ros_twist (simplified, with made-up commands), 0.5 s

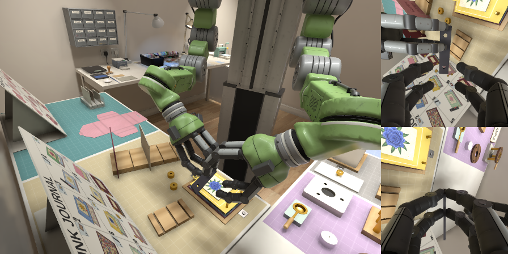R 520 69 170, 11 71 -70, -7 71 70, 0, tips 18 -6 147, 18 8 147, -18 7 146, -18 -7 146. L 576 117 208, 7 -70 -71, 7 71 -70, 35, tips 18 26 147, 18 -25 146, -18 -26 146, -18 26 146. Base. Camera 901 223 518, -76 -42 -49, -51 86 5

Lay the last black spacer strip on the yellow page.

right_twist: {linear: {x: 0.003, y: 0.002, z: -0.002}, angular: {x: 0.00, y: 0.00, z: 0.00}}
right_gripper: {position: 0.000}
right_thumb: {thumb_x: 0.000, thumb_y: 0.000, thumb_z: 0.000}
right_index: {index_x: 0.000, index_y: 0.000, index_z: 0.000}
right_middle: {middle_x: 0.000, middle_y: 0.000, middle_z: 0.000}
right_ring: {ring_x: 0.000, ring_y: 0.000, ring_z: 0.000}
left_twist: {linear: {x: 0.004, y: 0.002, z: -0.002}, angular: {x: 0.00, y: 0.00, z: 0.00}}
left_gripper: {position: 0.035}
left_thumb: {thumb_x: 0.000, thumb_y: 0.000, thumb_z: 0.000}
left_index: {index_x: 0.000, index_y: 0.000, index_z: 0.000}
left_middle: {middle_x: 0.000, middle_y: 0.000, middle_z: 0.000}
left_ring: {ring_x: 0.000, ring_y: 0.000, ring_z: 0.000}
cmd_vel: {linear: {x: -0.089, y: -0.023}, angular: {z: -0.100}}
